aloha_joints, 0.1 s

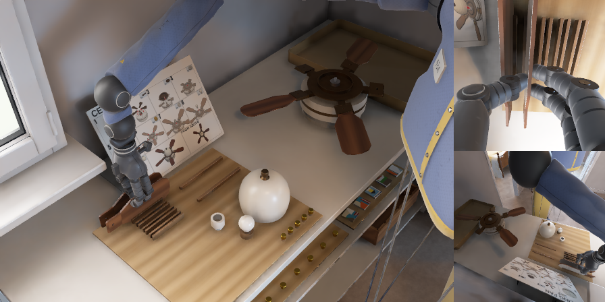R joints 82 32 -110 79 -65 -2 0, 841 -237 899, -1 1 -100, -74 67 1, 0, tips 0 -11 175, 15 9 178, -15 9 177. Torso joints 916. Base. Camera 531 805 1996, 3 -75 -66, -100 -2 -3
[1.432, 0.561, -1.912, 1.382, -1.139, -0.033, 0.000, 0.00, 0.000, -0.011, 0.175, 0.015, 0.009, 0.178, -0.015, 0.009, 0.177, 0.916, 0.000, 0.000, 0.000]

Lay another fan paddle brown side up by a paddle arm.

[1.438, 0.563, -1.911, 1.388, -1.146, -0.032, 0.003, 0.00, 0.000, 0.026, 0.150, 0.015, -0.021, 0.161, -0.015, -0.021, 0.161, 0.916, 0.000, 0.000, 0.000]
